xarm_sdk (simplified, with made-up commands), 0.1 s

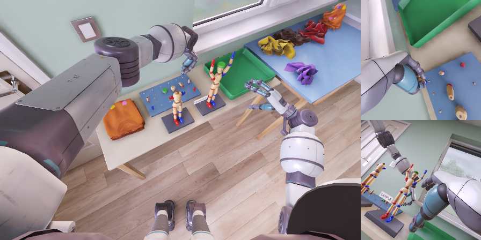R 591 -354 895, 56 66 -50, 33 38 87, 119, tips 21 -14 152, 30 130 154, 6 130 154. L 878 -21 806, -6 44 -89, -64 67 37, 3, tips 23 -48 152, 34 -71 154, 8 -72 154. Base. Camera 121 0 1508, 47 0 -88, 1 -100 0
right.set_servo_cartesian([591.4, -353.6, 895.3, 120.0, -0.4, 139.7])
right.set_gripper_position(850)
right.move_thumb(21.3, -13.6, 151.9)
right.move_index(29.9, 129.7, 153.6)
right.move_middle(5.8, 130.3, 154.5)
left.set_servo_cartesian([878.2, -21.4, 805.5, 157.3, 14.2, -142.3])
left.set_gripper_position(23)
left.move_thumb(22.8, -47.6, 151.6)
left.move_index(34.1, -70.8, 153.6)
left.move_middle(8.4, -71.6, 153.5)
base.move(0.0, 0.0, 0.0)

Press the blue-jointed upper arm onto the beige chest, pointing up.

right.set_servo_cartesian([590.8, -353.4, 894.9, 120.1, -0.4, 139.7])
right.move_thumb(21.2, -13.5, 151.9)
right.move_index(30.0, 129.5, 153.6)
right.move_middle(5.7, 130.2, 154.5)
left.set_servo_cartesian([851.1, -19.8, 848.9, 157.0, 13.6, -142.9])
left.set_gripper_position(0)
left.move_thumb(22.8, -63.7, 145.5)
left.move_index(32.0, -62.2, 150.4)
left.move_middle(8.4, -62.1, 149.1)
base.move(-0.1, -0.1, 0.0)
